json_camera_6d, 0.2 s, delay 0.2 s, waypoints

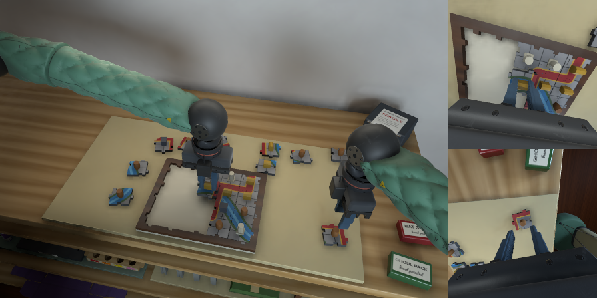R 259 146 763, -2 71 70, -6 70 -71, 34. L -39 88 875, -2 72 70, 98 15 -13, 19. Camera 733, 2 -71 -70
{"right": {"position": [0.259, 0.146, 0.763], "rotation": [0.998, 0.051, -0.030, -0.058, 0.703, -0.709], "gripper": 0.034}, "left": {"position": [-0.039, 0.088, 0.875], "rotation": [0.199, -0.683, 0.703, 0.980, 0.150, -0.132], "gripper": 0.019}}

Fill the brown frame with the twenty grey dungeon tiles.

{"right": {"position": [0.259, 0.147, 0.763], "rotation": [0.998, 0.057, -0.039, -0.067, 0.701, -0.710], "gripper": 0.034}, "left": {"position": [-0.040, 0.089, 0.878], "rotation": [0.200, -0.689, 0.696, 0.980, 0.152, -0.130], "gripper": 0.000}}
